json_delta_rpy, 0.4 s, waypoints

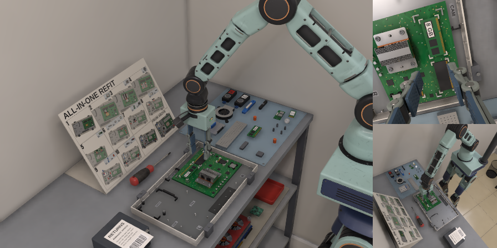R 522 87 81, 1 -5 -100, 100 1 1, 43. Base. Camera -136 1072 1077, 47 -65 -60, -83 -56 -3

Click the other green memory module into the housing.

{"arm": {"position": {"x": -34.7, "y": -139.7, "z": 0.9}, "rotation": {"roll": -9.1, "pitch": 0.3, "yaw": 0.5}}}
